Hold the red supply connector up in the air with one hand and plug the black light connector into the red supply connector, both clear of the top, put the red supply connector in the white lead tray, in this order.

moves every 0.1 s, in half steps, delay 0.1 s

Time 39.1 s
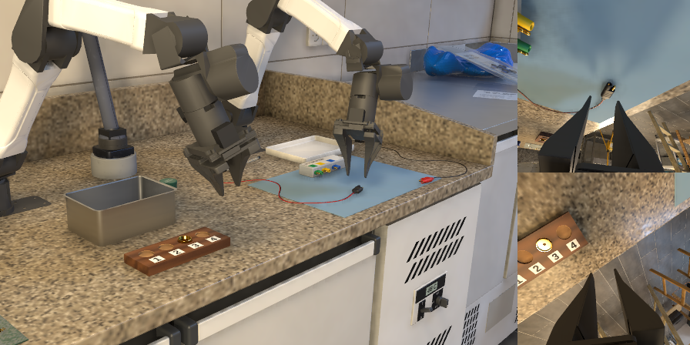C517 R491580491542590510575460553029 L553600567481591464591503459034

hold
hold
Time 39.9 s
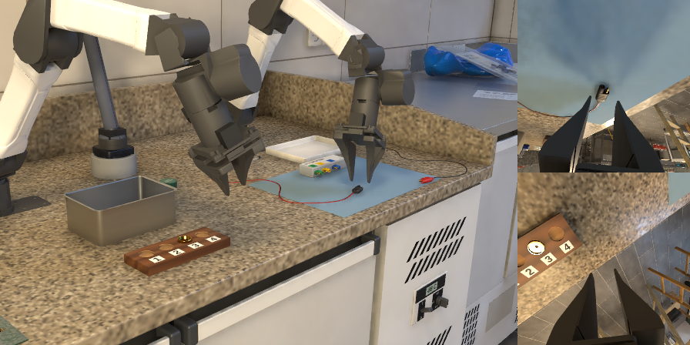C517 R493580491543590511575458552029 L554602565481590462588499453034

L486550490
L489542493499508506500
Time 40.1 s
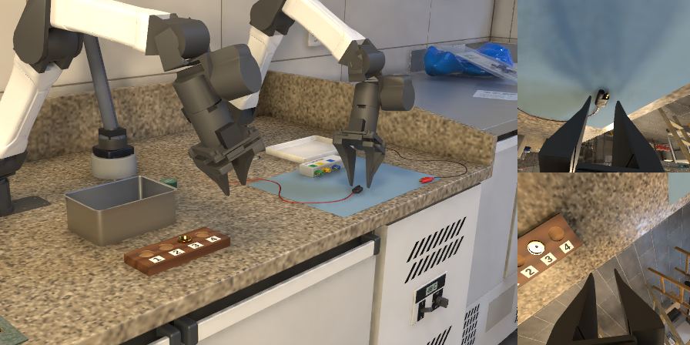C517 R493580491543590511575458552029 L554605564479591463587500451034

L490534495
L490534495
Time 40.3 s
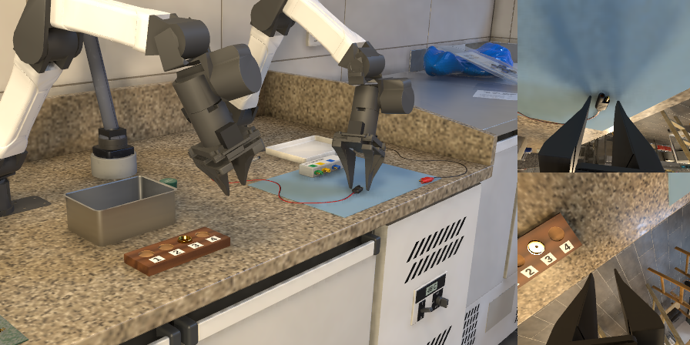C517 R493580491543590511575458552029 L554605564479591463587500451034

L490534495499506506466
hold
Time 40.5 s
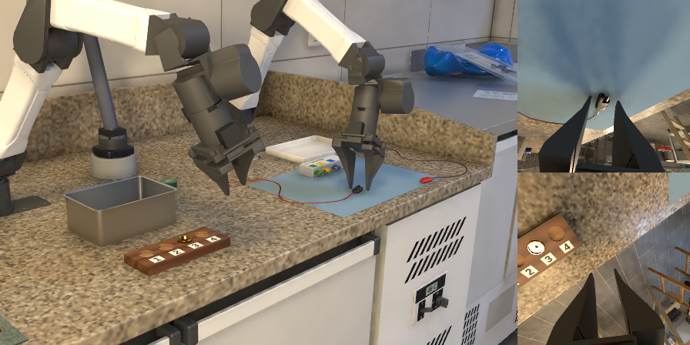C517 R493580491543590511575458552029 L554605564479591463587500451034

hold
hold
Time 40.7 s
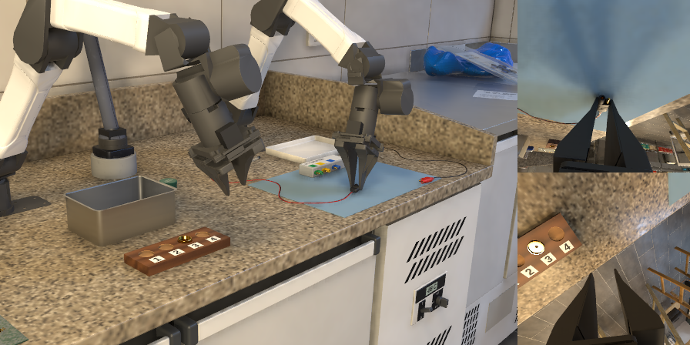C517 R493580491543590511574458552029 L552605565477590464587502451016

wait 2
R540498515510504489500 L488492489496498505500
R560492529516506483500 L477454486492490510500
R583488550521508477500 L465430477490480518500
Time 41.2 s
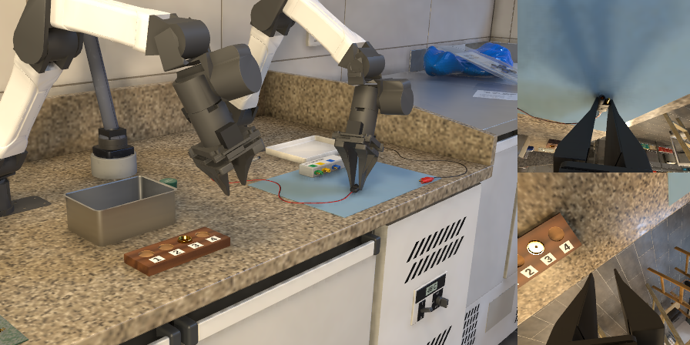C517 R493580491543589511575457551029 L552605565477590464587502451016

R601484572528508473500 L451408467486468527500
R611486596534508472500 L445388449482458535500
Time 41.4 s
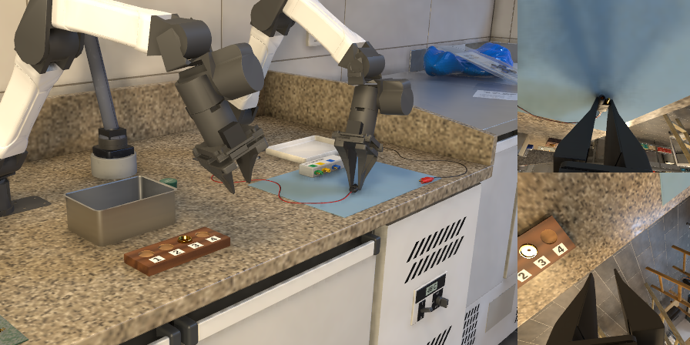C517 R496579493546588513574454549029 L551605565476590463588504453016

R616488614539506471500 L439380436478450540500
R615486624541506472500 L428392429477446550500
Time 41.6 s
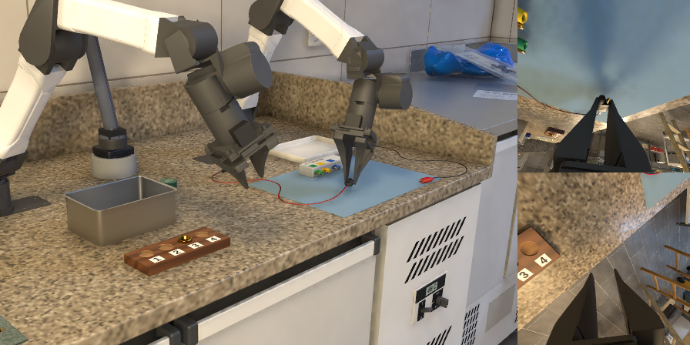C517 R503578500552584518572446545029 L548598562473587458592510462016

R609484630545504474500 L414410426479444558500
R599486634546502479500 L408420428480448562500
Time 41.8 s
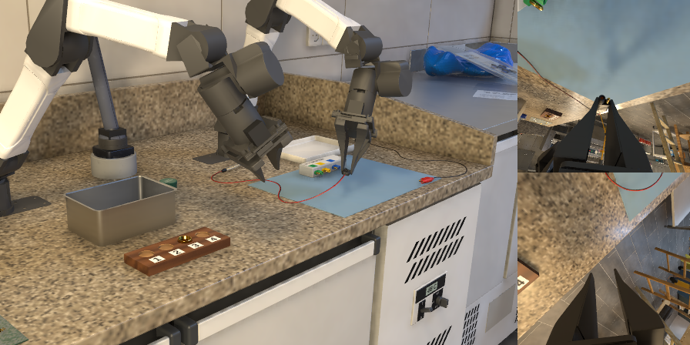C517 R508577506555580522569441541029 L545594559472583452594514469016

R589490633546500483500 L410422426482452563500
R575494625541498486500 L419426435483458555500
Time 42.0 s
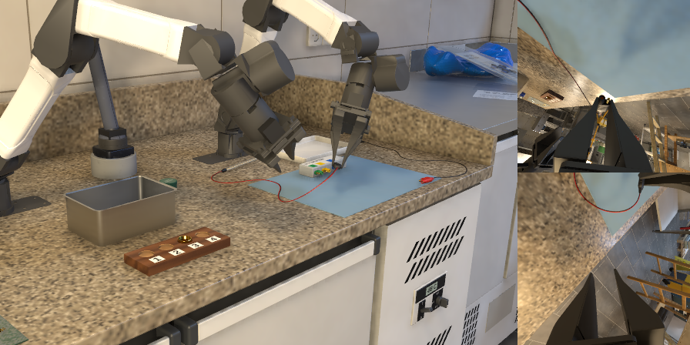C517 R516576518560573531565432535029 L538589554466576445594529482016

R562494615536496490500 L427434451487466551500
R550494592530496491500 L440448467490476541500
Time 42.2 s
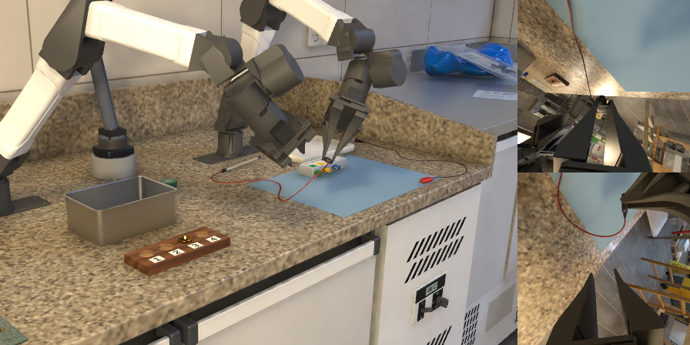C517 R519576525561570536564429530029 L534586550463572441592537488016

R539498567522496494500 L455460476491484531500
R531502542 L469470484
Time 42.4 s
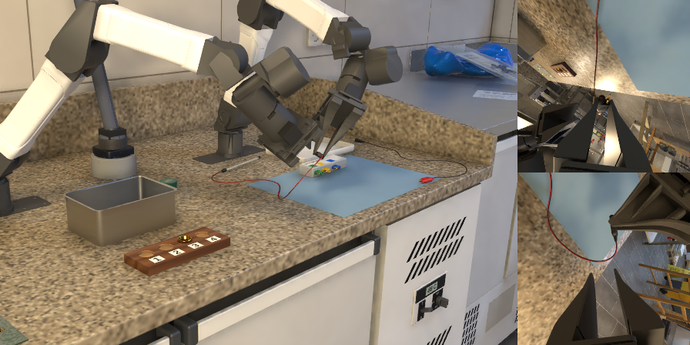C517 R523575534562566542562426526029 L529582548460566437587548495016

hold
L483478492493496507500
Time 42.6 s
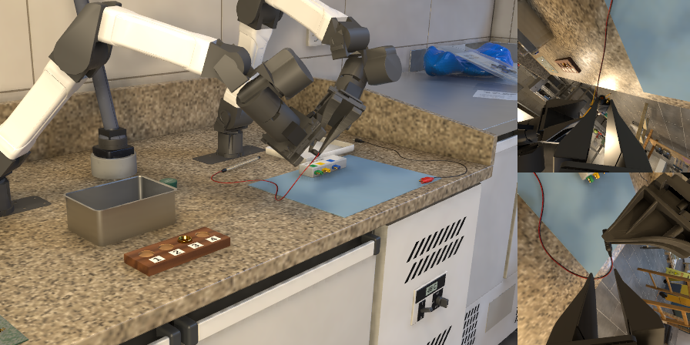C517 R524576537561565545561425525029 L528582547458564436585552497016

hold
hold
